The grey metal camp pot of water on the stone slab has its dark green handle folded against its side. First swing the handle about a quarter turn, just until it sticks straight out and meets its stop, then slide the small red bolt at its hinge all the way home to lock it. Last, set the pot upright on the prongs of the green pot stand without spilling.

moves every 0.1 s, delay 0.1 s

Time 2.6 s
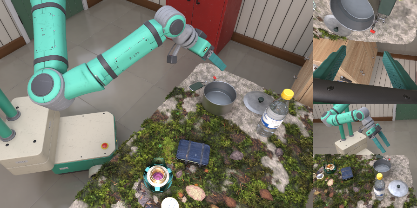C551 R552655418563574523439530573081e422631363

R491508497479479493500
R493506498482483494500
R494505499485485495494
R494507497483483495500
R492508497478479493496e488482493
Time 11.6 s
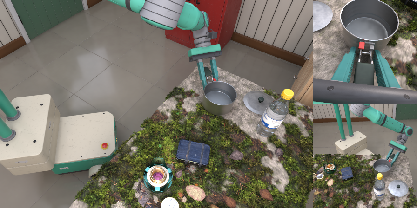C551 R557690419519566427403500474031e503589401

hold
hold
hold
hold
hold
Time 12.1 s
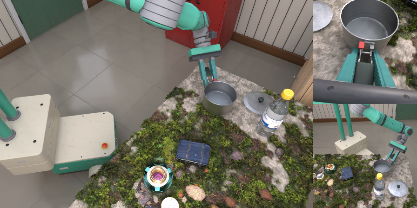C551 R557690419519566427403500474031e503589401

hold
R500499500
hold
R500499501
hold
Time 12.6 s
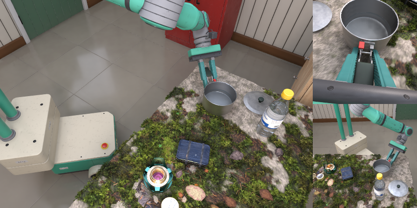C551 R556690419519566427403500474031e503589401

R500498501
R500493500
R500487500
R500480499
R500476499
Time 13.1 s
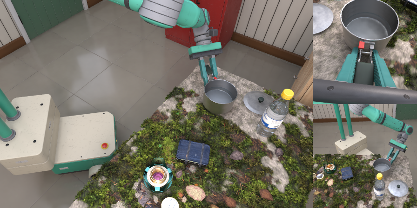C551 R557685419519567428403500474031e502586400

R500479499
R500484501
R500491501e502492503
R500496500
R500499500498500500500
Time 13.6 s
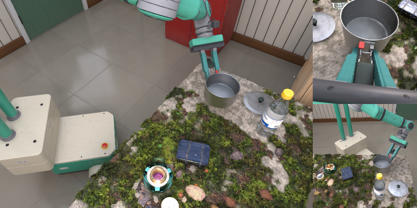C551 R557679419519566428403500474031e502581399

hold
R499498499
R495494493
R489489486
R482484476
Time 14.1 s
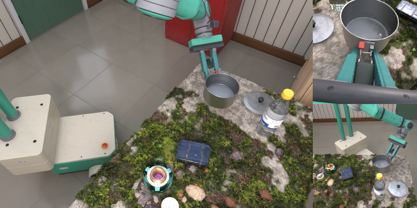C551 R554677416519566427403500474031e499579396

R477480469499501500500
R473480464500502500500
R470481462e466475470
R468485460e464476472
R468489459499501500500e463480474
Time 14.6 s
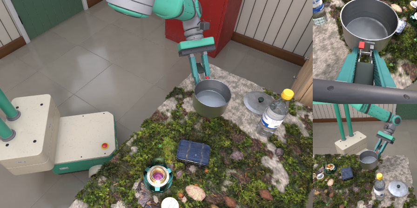C551 R539667397519567428403500475031e482567380

R469493458e462484476
R468496458498502500500e461485478
R468498458e459490478
R468498458e450502474
R468499458499501500500e448503476
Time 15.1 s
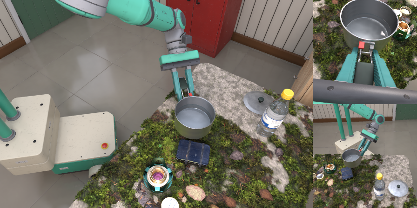C551 R521666373517567428403500477031e457562365

R468499458e446504479
R468498459498501500500e445506482
R468499460e448500487
R471501462e454496492
R473503464498501500500e452509492
